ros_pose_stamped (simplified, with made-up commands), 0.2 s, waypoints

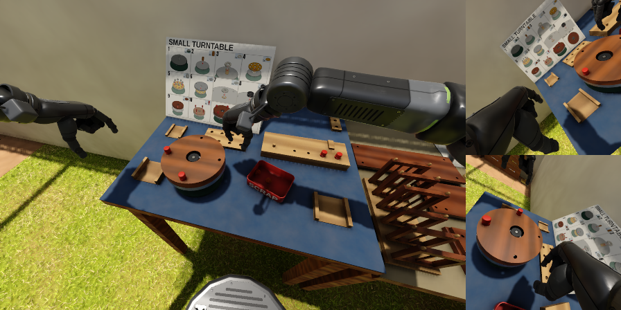R 500 37 121, 1 1 -100, 58 82 1, 18, tips 15 24 124, 15 71 125, 7 43 74, -10 40 66, -22 39 59. L 442 398 152, 0 0 -100, -95 30 0, 56, tips 15 2 124, 15 -95 125, 6 -44 74, -10 -40 66, -21 -39 60. Base. Head 6 40. Camera 156 11 464, 65 7 -76, 10 -100 -1
right_pose: {position: {x: 0.4998, y: 0.0374, z: 0.1209}, orientation: {x: 0.302, y: 0.953, z: 0.005, w: 0.004}}
right_gripper: {position: 0.0183}
right_thumb: {thumb_x: 0.0148, thumb_y: 0.0235, thumb_z: 0.1243}
right_index: {index_x: 0.0147, index_y: 0.0709, index_z: 0.1252}
right_middle: {middle_x: 0.0066, middle_y: 0.0429, middle_z: 0.0735}
right_ring: {ring_x: -0.0100, ring_y: 0.0399, ring_z: 0.0659}
right_little: {little_x: -0.0216, little_y: 0.0393, little_z: 0.0591}
left_pose: {position: {x: 0.4425, y: 0.3976, z: 0.1525}, orientation: {x: -0.593, y: 0.805, z: -0.001, w: 0.001}}
left_gripper: {position: 0.0563}
left_thumb: {thumb_x: 0.0145, thumb_y: 0.0018, thumb_z: 0.1244}
left_index: {index_x: 0.0154, index_y: -0.0954, index_z: 0.1255}
left_middle: {middle_x: 0.0064, middle_y: -0.0437, middle_z: 0.0740}
left_ring: {ring_x: -0.0097, ring_y: -0.0400, ring_z: 0.0664}
left_little: {little_x: -0.0210, little_y: -0.0393, little_z: 0.0599}
base: {forward: 0.0000, left: 0.0000, turn_left: 0.000}
head: {pan: 0.099, tilt: 0.702}

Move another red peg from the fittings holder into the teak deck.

right_pose: {position: {x: 0.5119, y: -0.0362, z: 0.1119}, orientation: {x: 0.302, y: 0.953, z: 0.001, w: 0.002}}
right_thumb: {thumb_x: 0.0149, thumb_y: 0.0230, thumb_z: 0.1239}
right_index: {index_x: 0.0145, index_y: 0.0702, index_z: 0.1248}
right_middle: {middle_x: 0.0065, middle_y: 0.0430, middle_z: 0.0738}
right_ring: {ring_x: -0.0101, ring_y: 0.0396, ring_z: 0.0653}
right_little: {little_x: -0.0208, little_y: 0.0394, little_z: 0.0584}
left_pose: {position: {x: 0.4425, y: 0.3975, z: 0.1521}, orientation: {x: -0.593, y: 0.805, z: 0.000, w: 0.000}}
left_gripper: {position: 0.0562}
left_thumb: {thumb_x: 0.0146, thumb_y: 0.0018, thumb_z: 0.1245}
left_index: {index_x: 0.0149, index_y: -0.0951, index_z: 0.1253}
left_middle: {middle_x: 0.0064, middle_y: -0.0437, middle_z: 0.0741}
left_ring: {ring_x: -0.0097, ring_y: -0.0399, ring_z: 0.0664}
left_little: {little_x: -0.0216, little_y: -0.0394, little_z: 0.0592}
